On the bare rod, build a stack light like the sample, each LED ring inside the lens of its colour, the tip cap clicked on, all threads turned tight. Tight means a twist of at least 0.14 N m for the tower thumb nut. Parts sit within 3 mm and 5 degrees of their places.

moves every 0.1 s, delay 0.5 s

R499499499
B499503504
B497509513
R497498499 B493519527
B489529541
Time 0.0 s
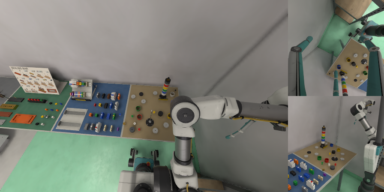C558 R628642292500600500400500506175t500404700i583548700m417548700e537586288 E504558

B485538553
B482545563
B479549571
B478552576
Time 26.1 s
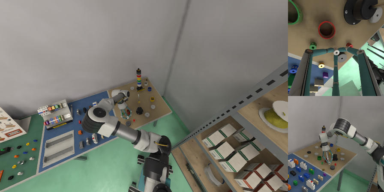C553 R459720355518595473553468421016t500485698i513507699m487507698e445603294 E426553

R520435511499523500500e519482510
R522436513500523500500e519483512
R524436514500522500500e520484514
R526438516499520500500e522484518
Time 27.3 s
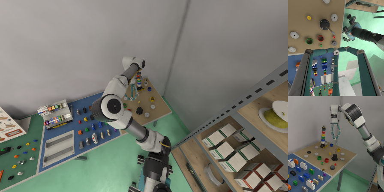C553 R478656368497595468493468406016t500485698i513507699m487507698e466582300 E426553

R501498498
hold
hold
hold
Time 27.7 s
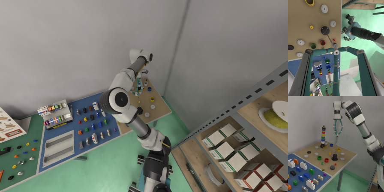C553 R486651373495595468487467406016t500485698i513507699m487507698e471580305 E426553

hold
R505501502503500499500
R508503506506500498500i487494495
R508504506
R505505503
R502506500
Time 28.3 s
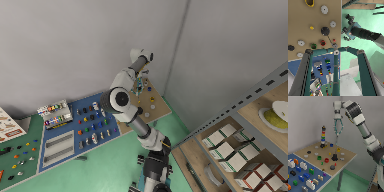C553 R486651373495595468487468406016t500485698i513507699m487507698e471580305 E426553

R501506499e501501505
hold
R501500498501500500500
hold
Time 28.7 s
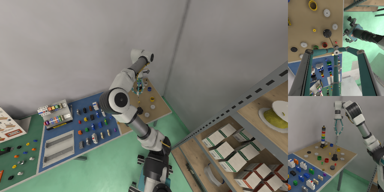C553 R488653376497596473486473405016t500486698i513507699m487507699e470580305 E426553

hold
hold
R501511499
R501525499499500500500
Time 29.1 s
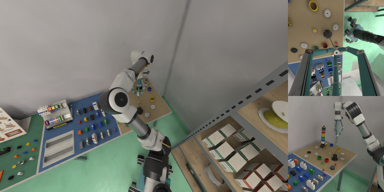C553 R488655376497596473486473405016t500486698i513507699m487507699e470580304 E426553

R501543499498500500500
R501553500497500501500
R501560500496500501500e493518525
R501562499496500501500e494519528
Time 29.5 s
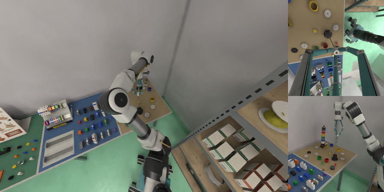C553 R488657376497596473486473405016t500486698i513507699m487507699e470580304 E426553

R501565499e493521527
R501567499t500507498i487493495m513495496e491523526
R501568498
R501566498
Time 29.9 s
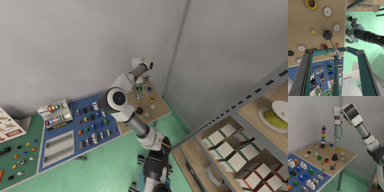C553 R488675376496595469486469406016t500486698i513507699m487507699e467585309 E426553

R501556498
R501544498
R500528498
R500517498
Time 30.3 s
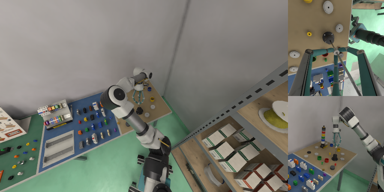C553 R488699376496594467487467407016t500485698i513507699m487507699e464592317 E426553

R500507498
hold
R501500498
hold
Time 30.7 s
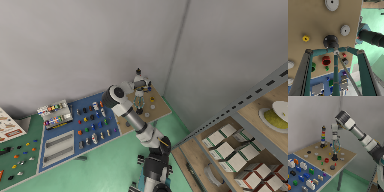C553 R488713376496594467487467407016t500485698i513507699m487508699e462599323 E426553

hold
R501499499t500503499i493497498m506496498
Rt500499500i500499500m500499500
Ri501500500m499500500
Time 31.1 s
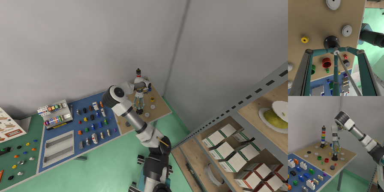C553 R488715376496595468487468406016t500486698i513507699m487508699e461599324 E426553

R501497499t500498500i501501500m499501500
R501488499t500498500i501501500m499501500
R501477502t500497500i502501500m498501500
R502472512t500491501i508505500m492504500
R504473525t500486501i512507500m488507500
R508478540502501501500t500482501i515509500m485509500e519505528
R512481552504502502500i511507500m489507500
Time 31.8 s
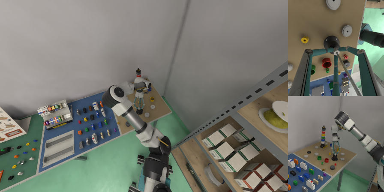C553 R488715376496595468487467406021t500484698i515508699m485509699e462599324 E426553

R517484558507503503500
R522487560509504504500t500498500m497501500
R525493560510505504500
R529497559511505504500
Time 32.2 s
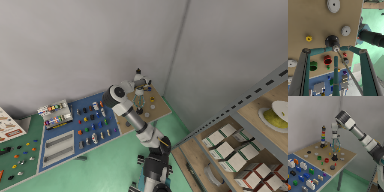C553 R489707382496595468487468406044t500471699i525514699m475514699e465598326 E426553

R531502558512505504500
R531505557514505504500
R530507556514506505500e537514530
R528509557515506504500
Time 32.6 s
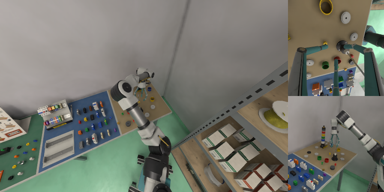C553 R494702402492597475484474405064t500462700i533519699m467519699e474600338 E426553

R527510558514506504500
R524512559514506503500
R520513560512506503500
R517515560511505502500
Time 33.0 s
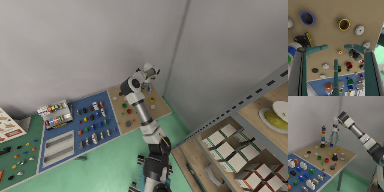C553 R504703423486598489479487403064t500461700i533519699m466519699e485605348 E426553

R510516560510504502500
R503517558509503501500
R490514548508503501500
R480512535507503501500
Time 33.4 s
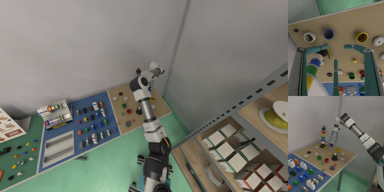C553 R512707445481598506473501404064t500461700i533519699m466519699e497612357 E426553

R475511521
R478511512504501501500
R488508505
hold
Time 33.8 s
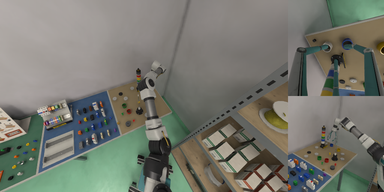C553 R515713467480597517468510406064t500461700i533519699m466519699e508627366 E426553

R499499497
hold
hold
hold
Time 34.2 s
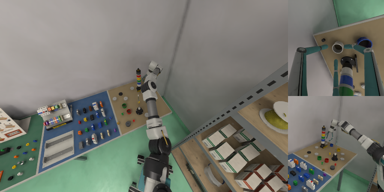C553 R507719476480595523466515407064t500461700i533519699m466519699e509634368 E426553

hold
R500505494
R499512492501501500500
R499519492
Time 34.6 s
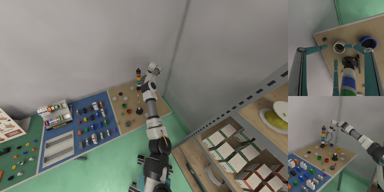C553 R507719477480595523466515407064t500461700i533519699m466519699e509634368 E426553

R499520494
R501519496
R501516497
R501509497
R500503497
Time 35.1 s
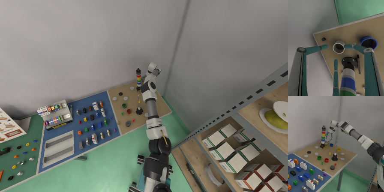C553 R506721476480595524465516408064t500461700i533519699m466519699e506633367 E426553

hold
hold
Rt500503500i498499500m502499500
Rt500508500i493496500m507496500
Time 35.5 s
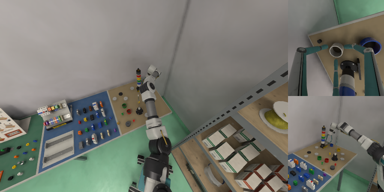C553 R506728475480595524465516408064t500461700i533519699m466519699e506636368 E426553

Rt500512500i490494500m510494500
Rt500503500i497498500m503498500
Rt500506498i492495498m508496498
Rt500510497i487492496m513493496
R500497497t500511497m513492496
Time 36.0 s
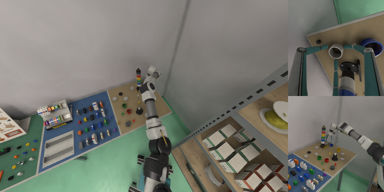C553 R506729476480595524465516408062t500463700i532519699m467519699e506636368 E426553

R501490497
R502480496500501500500t500509498i488493497m512492497
R509469492500504500500
R517461486500508500500
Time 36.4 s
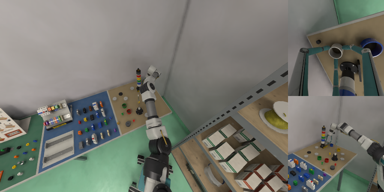C553 R506729476480595524465516408046t500471699i526515699m474515699e506636368 E426553

R524453479500511500500
R527448473500514500500
R521445465500516499500e479457478
R513446458500519499500
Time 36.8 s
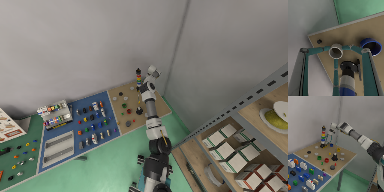C553 R507725475480595524464516408046t500471698i525515699m474515699e506633367 E426553

R503448453499521499500
R497450450499522500500
R492454451499523500500
R490458452499524500500
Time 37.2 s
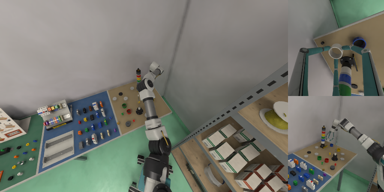C553 R516708467484595527450516415046t500471699i525515699m474515699e499617360 E426553

R488462455499524500500
R487465456499524500500
R487467458499524500500
R487468458499524499500
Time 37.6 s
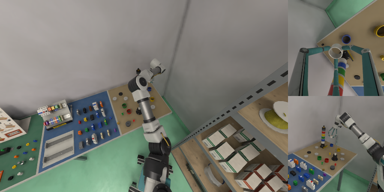C553 R516690452491595530430516431046t500471699i525515699m474515699e485602346 E426553

R486469458499524499500
R485469457499524500500
R484470455499524500500
R483470454500524500500e472508466
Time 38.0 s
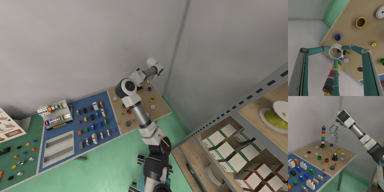C553 R513678437500595531413516454046t500471699i525515699m474515699e470598331 E426553

R481471451500524500500
R478472448499523500500
R475474444499523500500
R472476442499522500500
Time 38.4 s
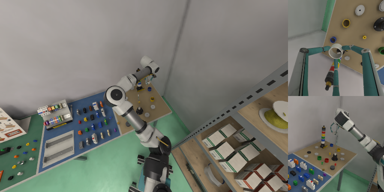C553 R508667423510595530403516481046t500471699i525515699m474515699e458600318 E426553

R471477442499520500500
R473479444499517501500e483513462
R479483455499513501500e489509470
R485488467499510500500e493506478
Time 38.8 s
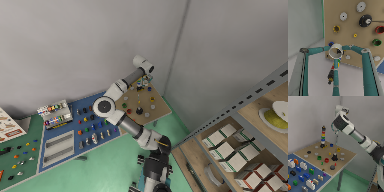C553 R502659408517595527401516505046t500471699i525515699m474515699e447604304 E426553

R492493481i487493497m512491497e496505491
hold
hold
hold
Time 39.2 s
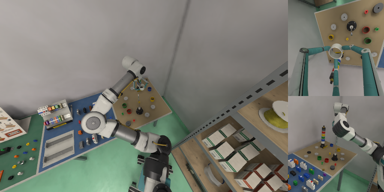C553 R493652388522595522405515528046t500471699i525515699m474515699e441609289 E426553

hold
hold
hold
R499500489500500502500
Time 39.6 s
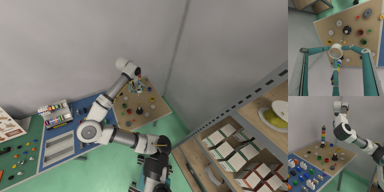C553 R490650382524595520407516534046t500471699i524515699m473514699e440610286 E426553

R497503480499500504500i489492497m513492497
R497510478
R498518483
R499531491
R500541496e490520495
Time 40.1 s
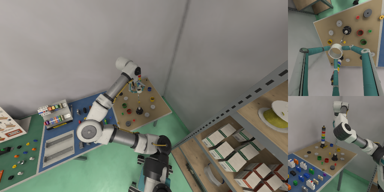C553 R490650382524595520407516534046t500471699i524515699m473514699e440610286 E426553

R501549498501500499500
R501554498502500499500
R500558497502500498500
R500561497e487537497
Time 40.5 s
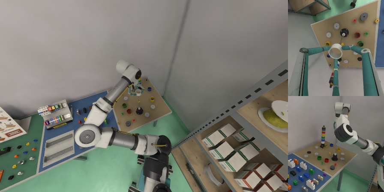C553 R488654376520596519407513534046t500471699i525515699m474515699e438613281 E426553

R500563498501500499500e489535498
R501564499e491534502
R502564498e491537502
R501561498e492536502
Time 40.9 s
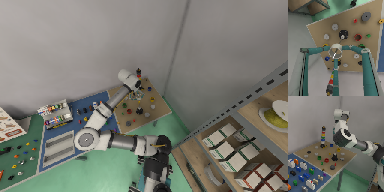C553 R488672376521596520407514534046t500471699i525515699m474515699e434622279 E426553

R501551498
R501539498
R501525499
R501515499
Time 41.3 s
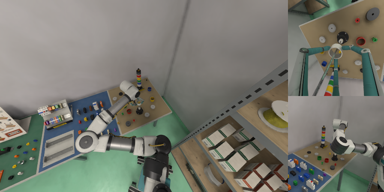C553 R488694376523595521407515534046t500471699i525515699m474515699e430634278 E426553

R500507499
hold
hold
hold
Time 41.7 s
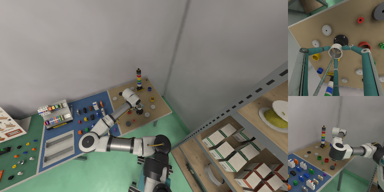C553 R488712375523595521407515534046t500471699i525515699m474515699e429643278 E426553

R501499499t500504499i494496498m507496498
Rt500501500i500500501m500501500
Rt500499500i501501500m499501500
R500497499t500499500i501501500m499501500
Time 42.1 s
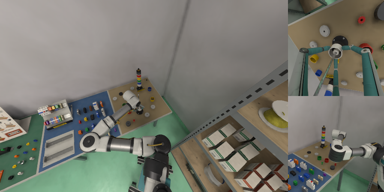C553 R488715376522595521407514534046t500471699i525515699m474514699e428645278 E426553

R500487499t500498500i502501500m499501500
R500474499t500497500i502501500m498501500
R501456499t500491500i508504500m493504500
R501444498t500488500i512506500m490506500e506467500
R501435499t500490501e508462501
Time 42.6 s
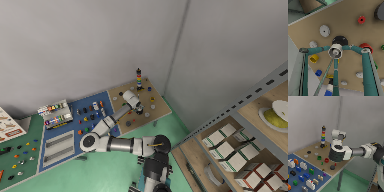C553 R488715376522595521407514534049t500469699i526516699m472515699e428645278 E426553

R501432499
R501432499
R501432499m499501501
R501432498
